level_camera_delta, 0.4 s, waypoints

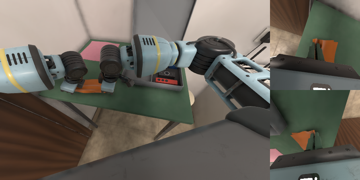R -129 390 273, -25 96 10, -9 8 -99, 3. L -326 392 284, -54 84 10, 9 -6 99, 4. Base. Camera 414, 0 81 58, 100 0 0

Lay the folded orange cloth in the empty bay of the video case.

R500450510499500500502 L500450530500500500501 B501500500
